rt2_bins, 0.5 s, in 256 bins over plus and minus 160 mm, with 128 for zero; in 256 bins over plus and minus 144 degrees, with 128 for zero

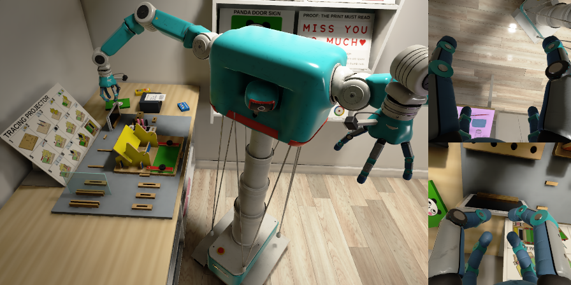R 217 -752 174, -1 1 -100, 100 -2 -1, 34, tips 0 -24 123, 24 0 123, 0 24 123, -23 0 123. L 265 390 464, 0 0 -100, 0 -100 0, 126, tips 0 73 123, 73 0 123, 0 -73 123, -73 0 123. Base. Camera 829 377 862, -61 -47 -63, -62 78 2

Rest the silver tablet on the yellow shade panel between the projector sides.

0 131 119 109 128 128 123 187 128 128 128 128 128 128 128 128 128 128 128 128 128 128 128 128 128 128 0 128 128 128 128 128 128 128 128 128 128 128 128 128 128 128
